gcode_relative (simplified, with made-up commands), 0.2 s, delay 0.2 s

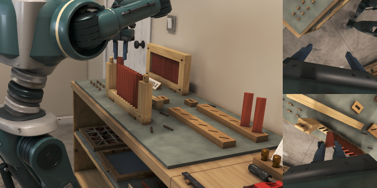R 453 32 219, 0 -1 -100, 37 -93 1, 31. L 330 363 272, 0 0 -100, -96 -27 0, 110. Base. Camera -611 -1037 484, 72 64 -27, 67 -74 4

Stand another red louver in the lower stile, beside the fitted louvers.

T1 G91 G1 X0.0 Y0.0 Z0.0 A0.0 B0.0 C0.0 S0.3
